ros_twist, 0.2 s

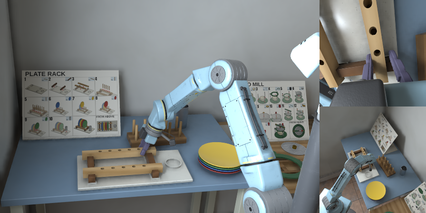R 595 -88 898, 24 28 -93, 76 -65 0, 33. Camera -153 886 1638, 52 -75 -40, -80 -59 6

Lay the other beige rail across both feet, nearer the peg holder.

twist: {linear: {x: -0.011, y: 0.005, z: 0.095}, angular: {x: 0.00, y: 0.00, z: 0.00}}
gripper: {position: 0.033}
